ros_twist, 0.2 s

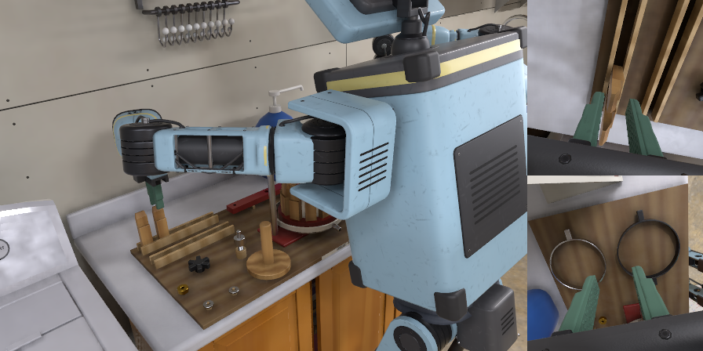R 397 -386 259, -1 1 -100, -100 -2 1, 38. L 567 362 144, 0 0 -100, -100 0 0, 26. Base. Camera -461 747 679, 73 -54 -42, -62 -78 -8

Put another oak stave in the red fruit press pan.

right_twist: {linear: {x: 0.000, y: 0.000, z: 0.000}, angular: {x: 0.00, y: 0.00, z: 0.00}}
right_gripper: {position: 0.038}
left_twist: {linear: {x: 0.002, y: 0.000, z: -0.099}, angular: {x: 0.00, y: 0.00, z: 0.00}}
left_gripper: {position: 0.026}
cmd_vel: {linear: {x: 0.000, y: 0.000}, angular: {z: 0.00}}
